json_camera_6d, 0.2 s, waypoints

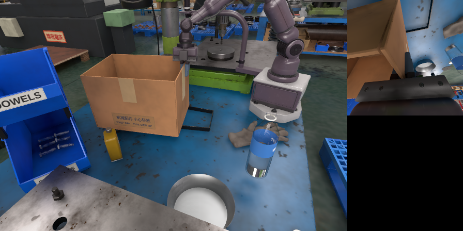R 48 -179 842, 0 91 41, 97 10 -22, 4. Camera 591, -6 -82 -57
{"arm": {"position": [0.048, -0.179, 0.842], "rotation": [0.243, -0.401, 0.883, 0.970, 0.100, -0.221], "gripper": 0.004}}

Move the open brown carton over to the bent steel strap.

{"arm": {"position": [0.135, -0.187, 0.841], "rotation": [0.156, -0.408, 0.900, 0.988, 0.051, -0.149], "gripper": 0.000}}
